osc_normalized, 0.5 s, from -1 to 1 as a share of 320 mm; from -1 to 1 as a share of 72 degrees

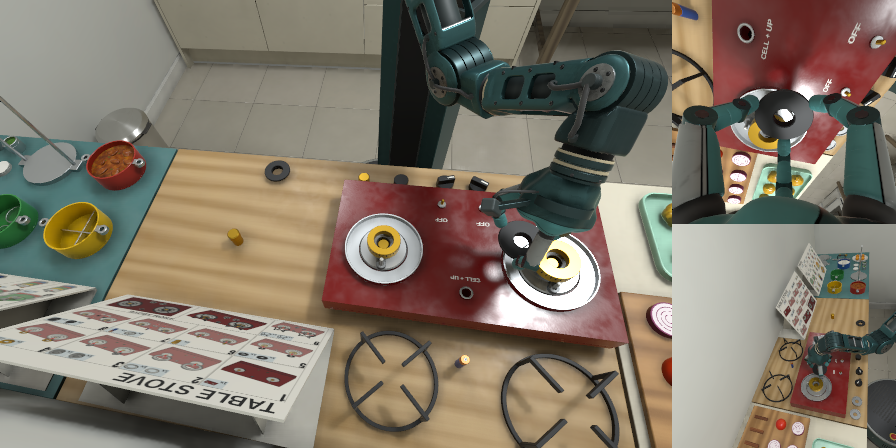R 321 459 138, 0 -1 -100, -95 -32 0, 66, tips 0 -42 152, 36 21 152, -35 20 152. Base. Camera 680 435 654, -33 -38 -87, -65 75 -8

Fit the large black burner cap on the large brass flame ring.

[-0.071, 0.159, -0.046, -0.002, -0.002, 0.063, 0.31, 0.000, 0.000, 0.000, 0.000, 0.000, 0.000, 0.000, 0.000, 0.000, 0.000, 0.000, 0.000]
